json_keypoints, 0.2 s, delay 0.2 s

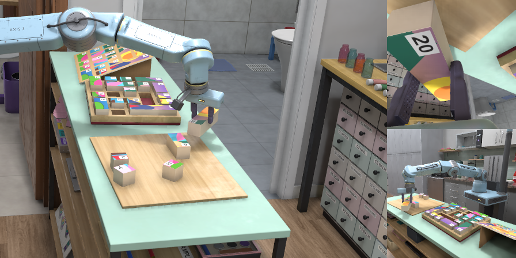R 798 63 85, 10 22 -97, -92 40 0, 39. Base. Camera 678 -1659 763, 6 92 -39, 99 -3 10
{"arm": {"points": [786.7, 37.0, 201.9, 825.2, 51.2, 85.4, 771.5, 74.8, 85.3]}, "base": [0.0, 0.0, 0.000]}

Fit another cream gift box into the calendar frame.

{"arm": {"points": [771.9, 67.1, 222.2, 801.1, 92.7, 105.6, 748.6, 98.1, 105.6]}, "base": [0.0, 0.1, 0.000]}
